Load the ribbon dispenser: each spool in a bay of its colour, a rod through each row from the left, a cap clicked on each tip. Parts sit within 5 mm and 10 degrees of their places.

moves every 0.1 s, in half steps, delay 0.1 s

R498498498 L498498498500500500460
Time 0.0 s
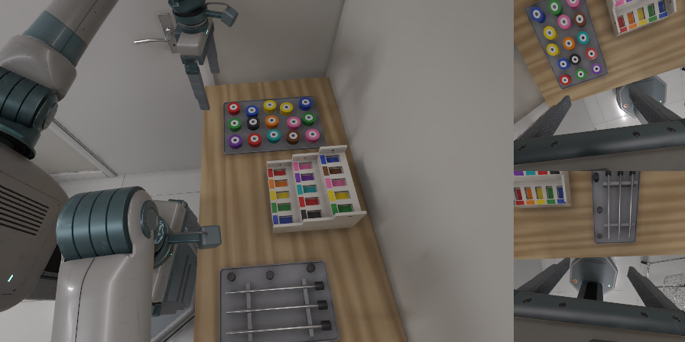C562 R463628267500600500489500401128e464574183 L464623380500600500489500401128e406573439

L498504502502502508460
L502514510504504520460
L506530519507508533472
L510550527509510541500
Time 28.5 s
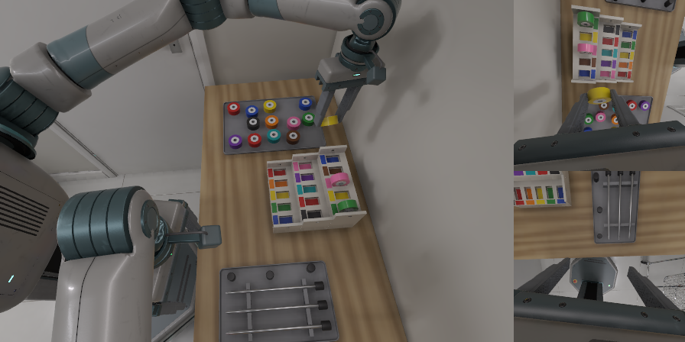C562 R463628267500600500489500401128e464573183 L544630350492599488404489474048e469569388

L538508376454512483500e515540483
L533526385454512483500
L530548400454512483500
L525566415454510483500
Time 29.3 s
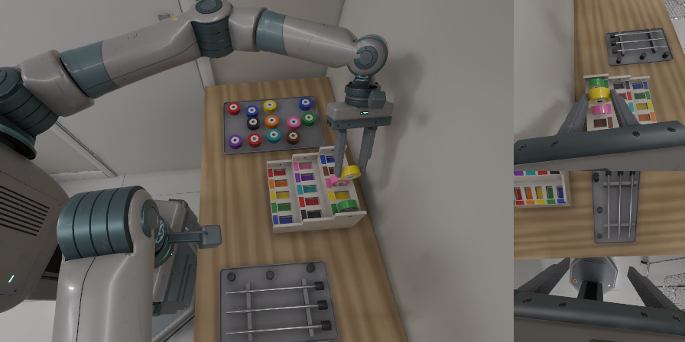C562 R463628267500600500489500401128e464573183 L554643320503583444401497490048e471590388

L501570485482504493500e499558496
L500564492
L499550494
L497532496
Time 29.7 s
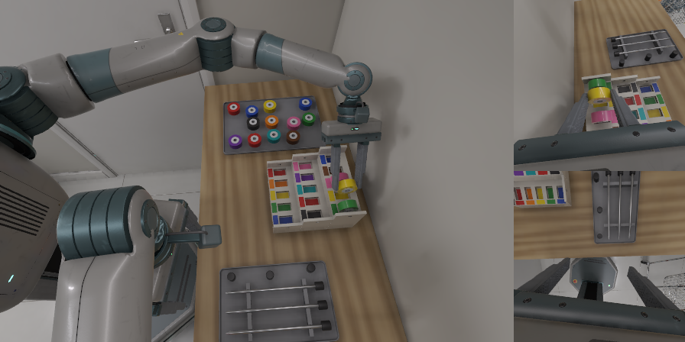C562 R463628267500600500489500401128e464573183 L554655317504577436400500493048e470598389

hold
hold
hold
hold
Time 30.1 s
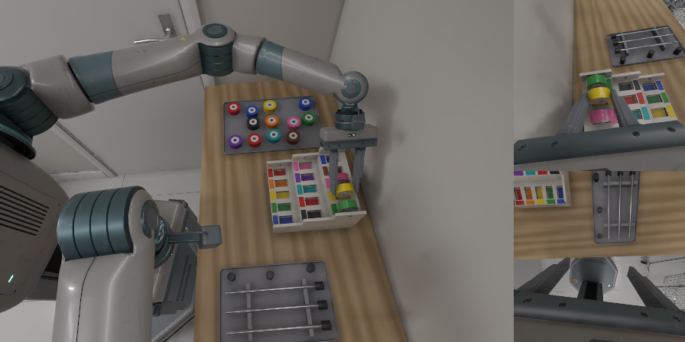C562 R463628267500600500489500401128e464573183 L554658317505577436400500493048e470599389

L498500498
L500504498
L502508498
L500510500
L500512500
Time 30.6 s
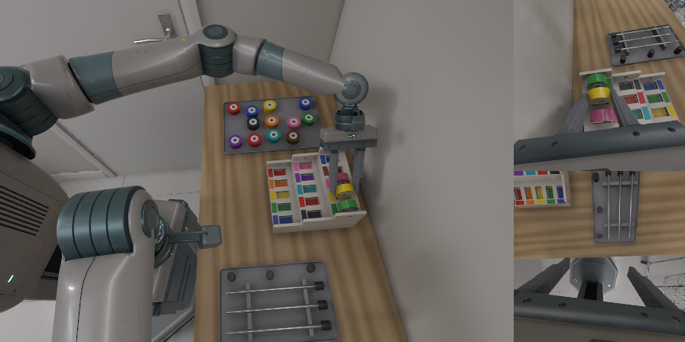C562 R463628267500600500489500401128e464573183 L555660317504577436400500493048e471600388

L498512500
L498512498
hold
hold
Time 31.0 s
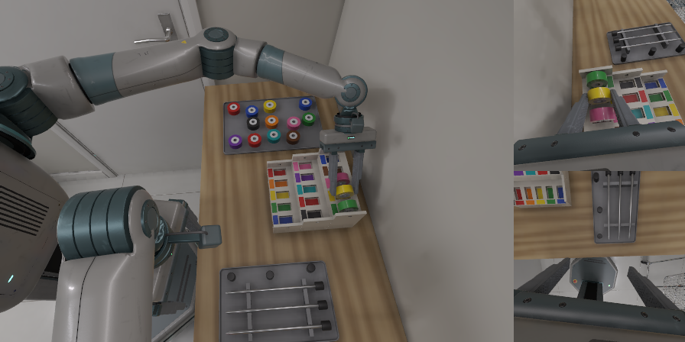C562 R463628267500600500489500401128e464573183 L555662317504577436400500493048e471601388

hold
hold
L498498498500500498510
L498498498500500498507
hold
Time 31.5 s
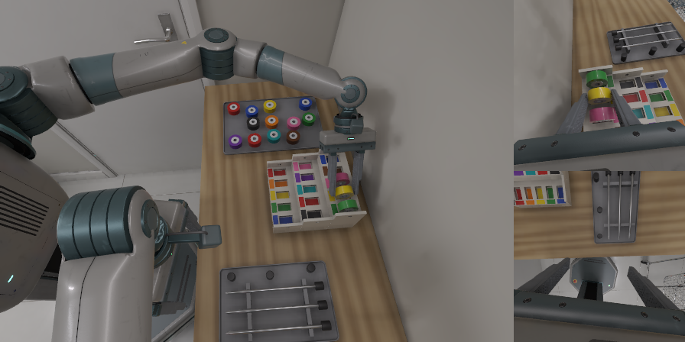C562 R463628267500600500489500401128e464573183 L555662317505577436400500493058e471602388

hold
L493478507
L488444523498502500500
L478418550496504501500
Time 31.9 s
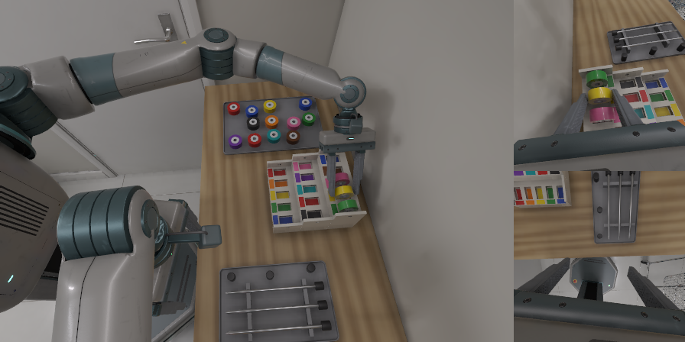C562 R463628267500600500489500401128e464573183 L555661318505577436400500493055e470601389

L464416581494506499500e469468556
L450436606492506500505e457478570
L444462622490506500500e452494573
L440490627490508500500e449508568
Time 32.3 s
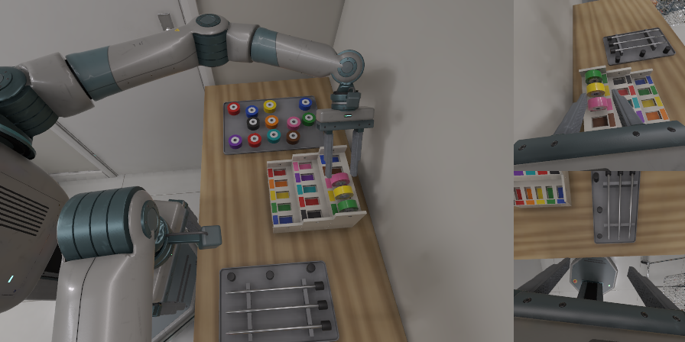C562 R463628267500600500489500401128e464573183 L550649331504574433400501495060e463596400

L441510629492508500500e449514562
L438526627492508500500
L440536627492506502500
L442546622492506502500
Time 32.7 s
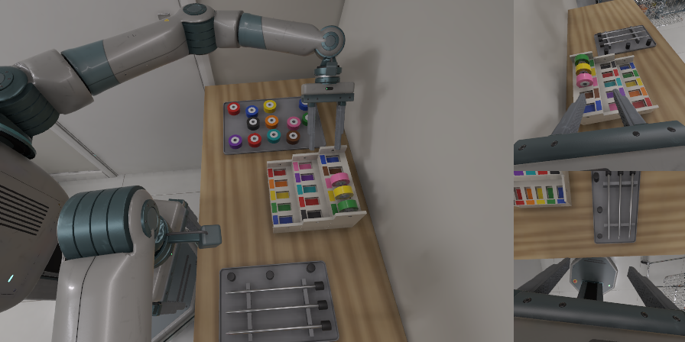C562 R463628267500600500489500401128e464573183 L541651351501571429400501499060e454599411

L443558618492506500500
L445570611494506499500
L448582605492506500500e483538508
L455592591492506500500
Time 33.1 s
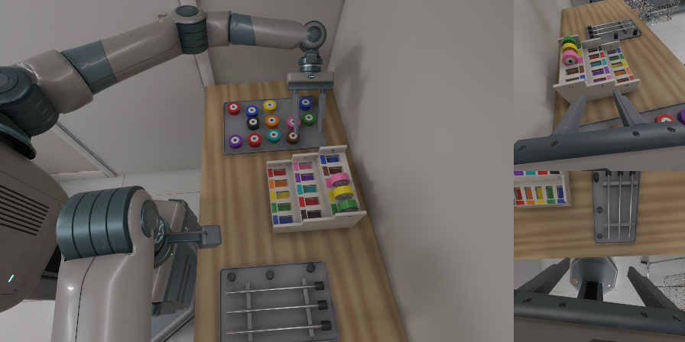C562 R463628267500600500489500401128e464573183 L533661371499568426400500502060e448605416

L464600571492506500500
L474586544
L484558522498504500500
hold
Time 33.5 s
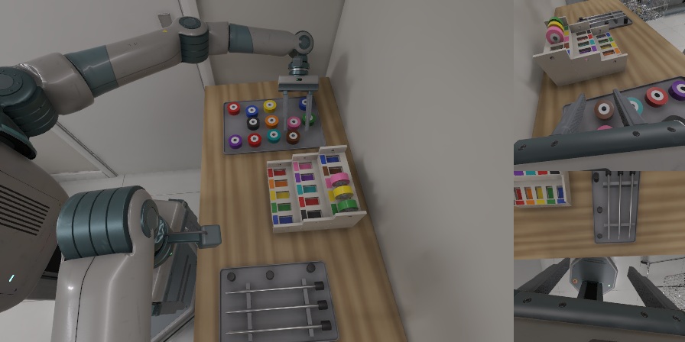C562 R463628267500600500489500401128e464573183 L527676382496564423400501505060e449612413

hold
L496498499
hold
L498498498
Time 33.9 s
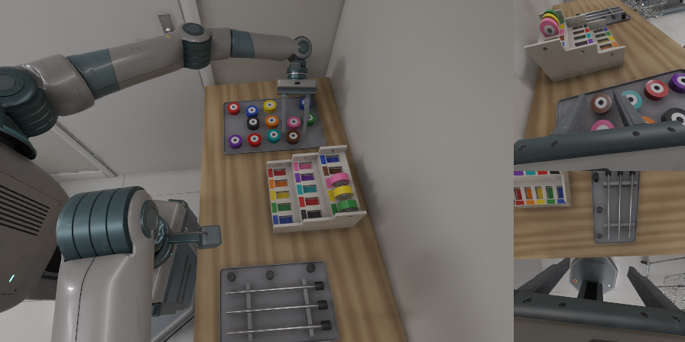C562 R463628267500600500489500401128e464573183 L527678383496564423400500506060e450613413

L498510500
L496524501
L496534501500500502500
L496536499
L496532499
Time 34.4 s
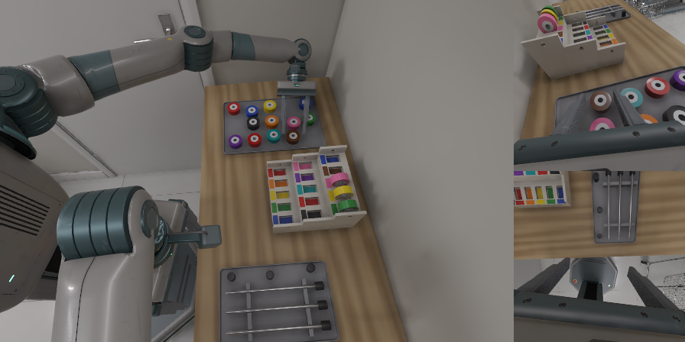C562 R463628267500600500489500401128e464573183 L527682383495564423400500506060e452615410

L495530497
L495520497
hold
hold
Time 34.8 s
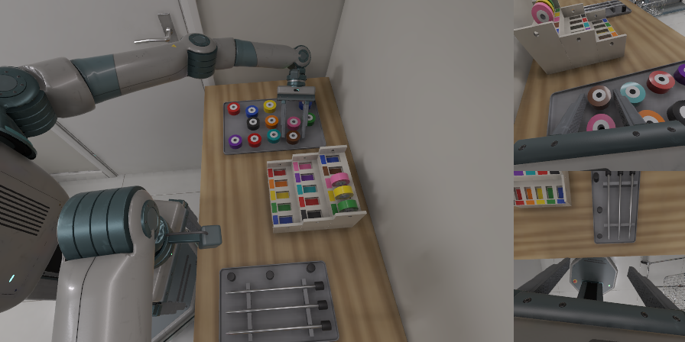C562 R463628267500600500489500401128e464573183 L527687383495564423400500506060e453618407

hold
L497498496502498500485
hold
hold
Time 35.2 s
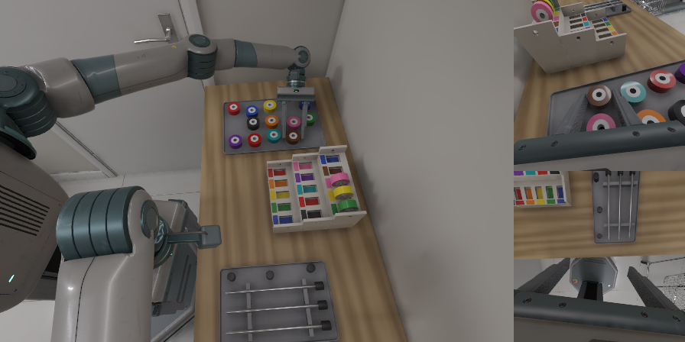C562 R463628267500600500489500401128e464573183 L527687383496564424400500506049e452618408

L496500499500500500500
L497494496502500500500
L499464494508500500496
L501428487516500501500e480440541
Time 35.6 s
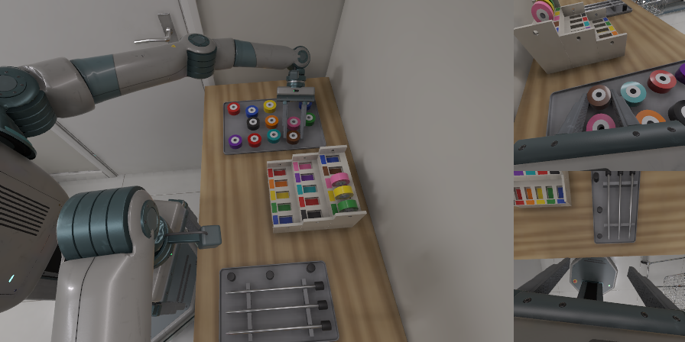C562 R463628267500600500489500401128e464573183 L527686383496565424400500505049e452617409

L508402480529498500500e474418550
L510396471539498500500e480408541
L517400462547496500500
L521406455551496500500
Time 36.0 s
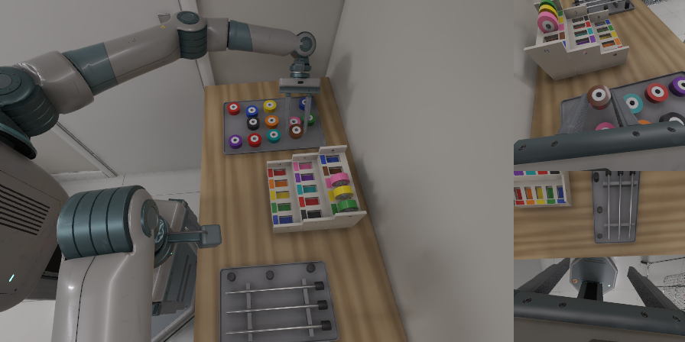C562 R462628267500600500489500401128e464573183 L529671379496578437400499504049e447603417

L528412447551496500500
L529416445551498500500
L532422438551498502500
L536428435553498501500
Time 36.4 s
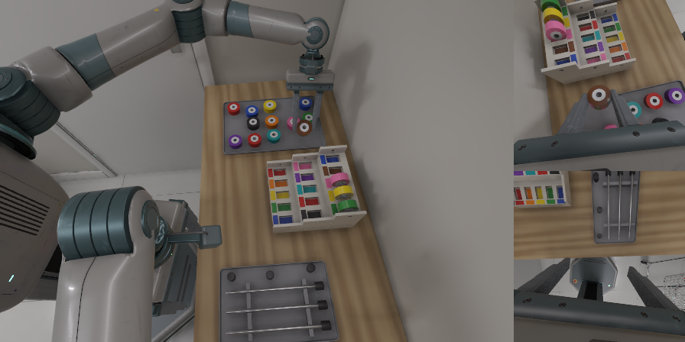C562 R463628267500600500489500401128e464573183 L534658371497592462400498502049e452592414

L537434431553496501500
L539442431553496499500e578434404
L538450429553496499500
L538458429553496499500
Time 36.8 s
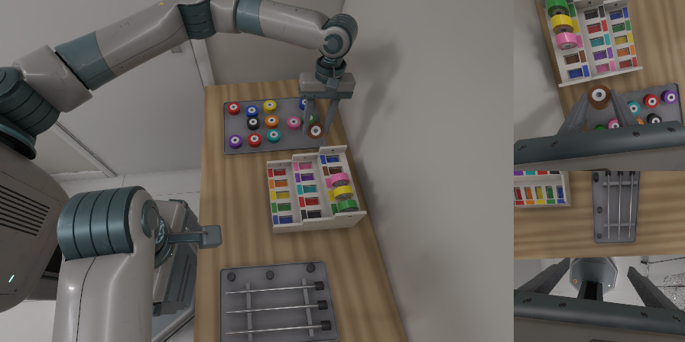C562 R463628267500600500489500401128e464573183 L540649360497599490400497499049e463581401

L536468429553496499500
L537476431553496501500
L534488436553498501500
L533496440553498501500
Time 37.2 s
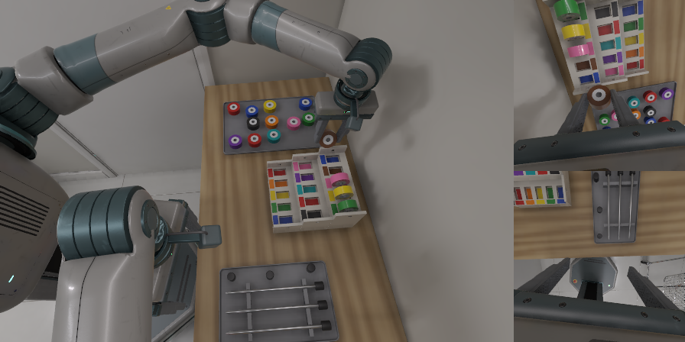C562 R463628267500600500489500401128e464573183 L546645350496598518400497496049e474575380

L527510445553498499500
L524520450553498499500
L520534457553496499500
L517544466551498500500
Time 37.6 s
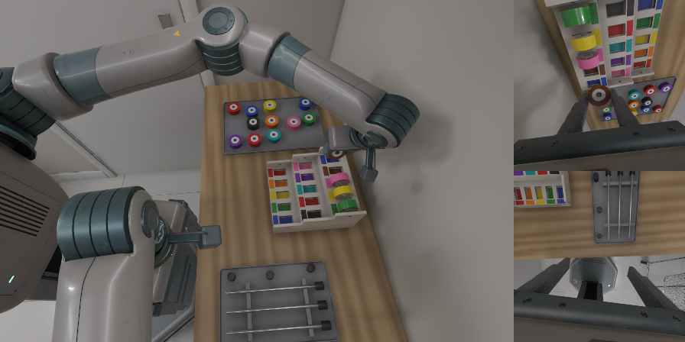C562 R463628267500600500489500401128e464573183 L551648341495589545400498494049e482578357

L511554475545498499500
L505554485535498499500
L500540492
L497522496510500498500
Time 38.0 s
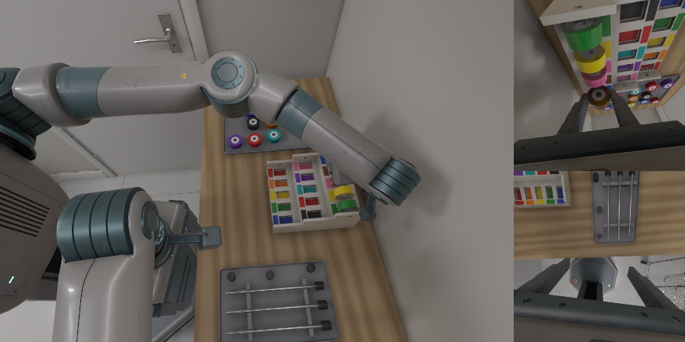C562 R463628266500600500489500401128e464573183 L553657338495577563400499492049e484587339

hold
hold
L496498501
hold
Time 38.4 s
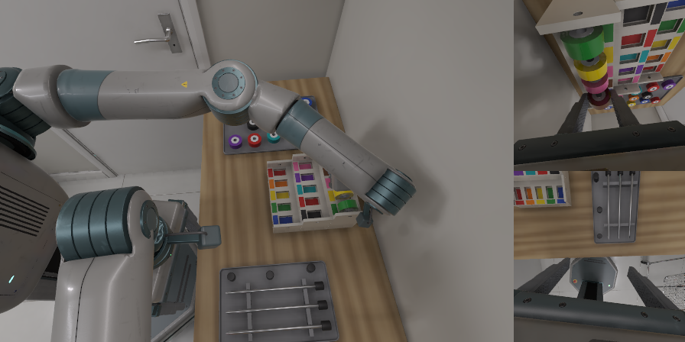C562 R463628266500600500489500401128e464573183 L553658338495577564400500493049e484587339

hold
hold
L496498503
hold
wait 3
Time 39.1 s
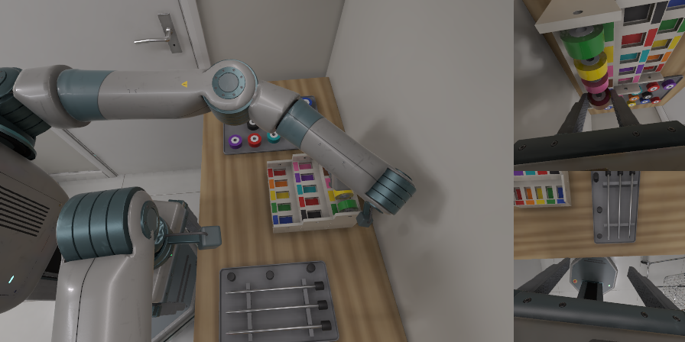C562 R463628266500600500489500401128e464573183 L553658338495577564400500493049e484587339

L498500500
L500502500
L500506500
L500510498
L498512498
L498514500
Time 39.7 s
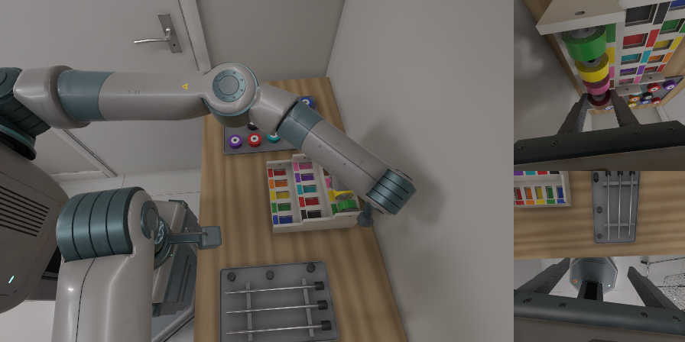C562 R463628266500600500489500401128e464573183 L553659338495577564400500493049e484589338

L498512500
Re500504500 L496512501e499512478
L496508501
L496504501
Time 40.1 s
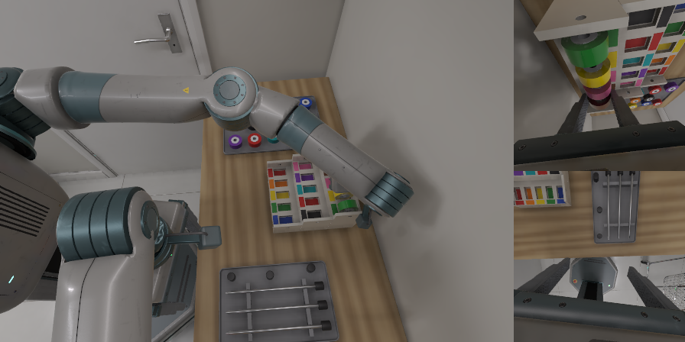C562 R463628266500600500489500401128e464573183 L553662338495577564400500493049e484590337

L496500501500500500500
hold
hold
hold
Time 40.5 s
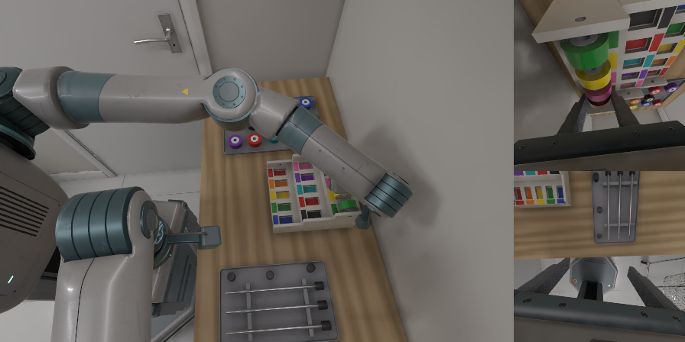C562 R463628266500600500489500401128e464573183 L553662338495577564400500493049e484590336

L496500499500500500510
L496500499500500500506
hold
hold
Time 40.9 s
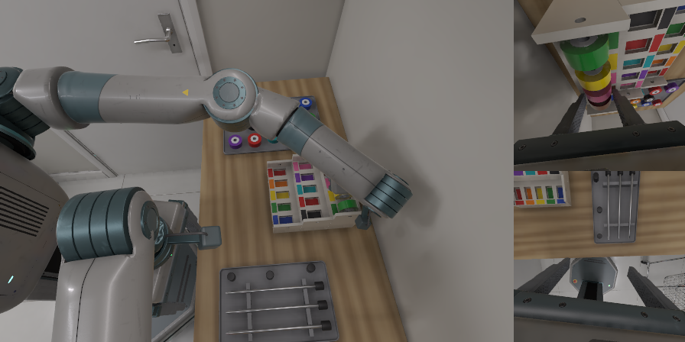C562 R463628266500600500489500401128e464573183 L553663338495576564400500493055e484590336

L494474501
L491432504502502500500
L478394513502506500500
L459380529504512499500
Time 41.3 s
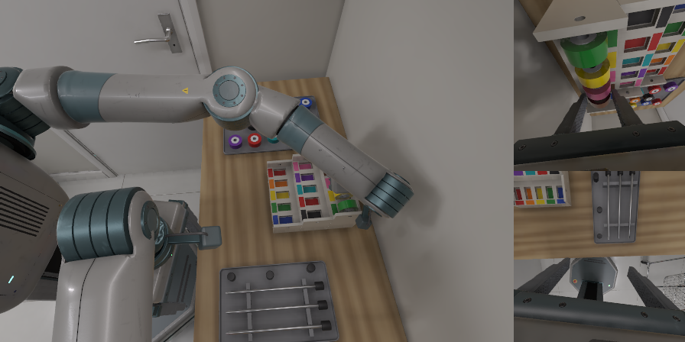C562 R463628266500600500489500401128e464573183 L553657338496576565400500493055e484585339

L441390549506518499505e480402612
L419418574508522498500e471418637
L405450591508522500500e457432650
L394484602506522501500
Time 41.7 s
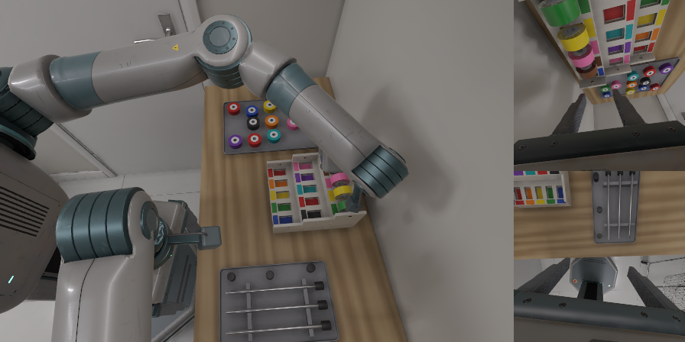C562 R463628266500600500489500401128e464573183 L544641346503574567400502503060e480570361

L391508604506520501500
L393528604506518501500
L395542603506516501500
L396552601506516501500
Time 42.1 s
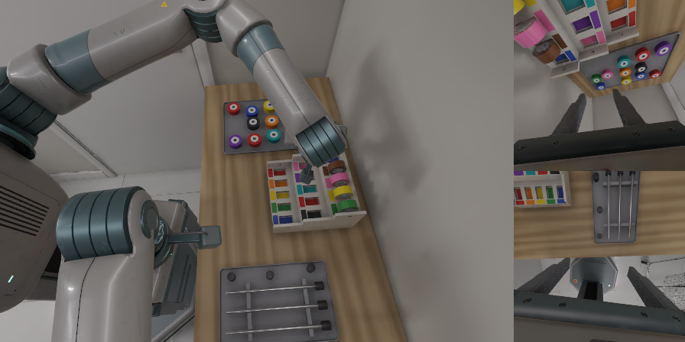C562 R463628267500600500489500401128e464573183 L528642363512571569401502515060e471568384

L398560599506516501500e440522606
L399566596506516501500
L403570594506516501500
L406574591504516501500
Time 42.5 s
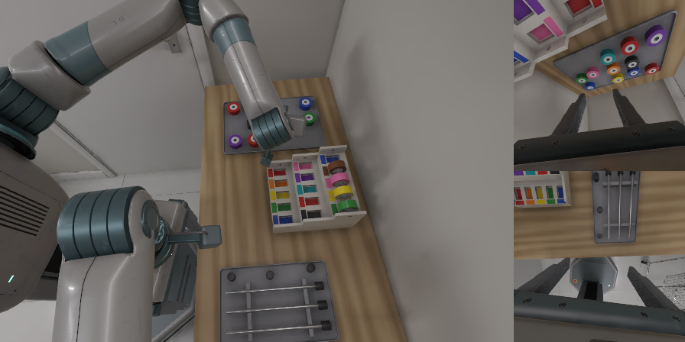C562 R463628267500600500489500401128e464573183 L513652379519569570403502524060e461571402

L410580588506516501500
L413584585506518501500
L418590578506520499500
L430594568506522499500e432580567
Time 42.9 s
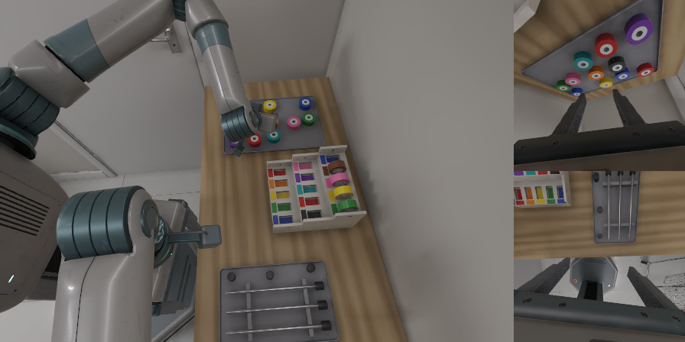C562 R463628267500600500489500401128e464573183 L499665393526567570406501534060e450579415

Re500500500 L445584552506520499500e440584555
L466556532e458564535
L482526514e479534517
L494506501502502500500
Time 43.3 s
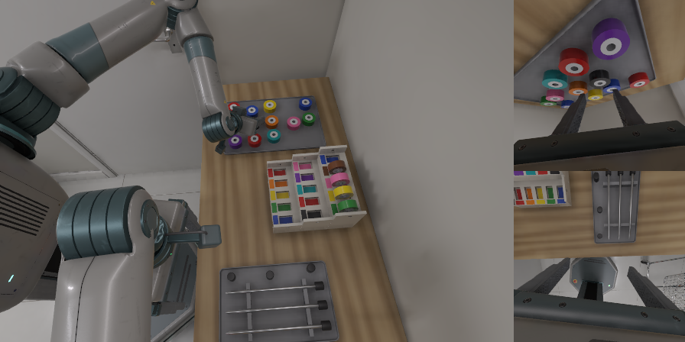C562 R463628267500600500489500401128e464573183 L491678402533565569410500543060e442590423

hold
L498498498
hold
L498508500
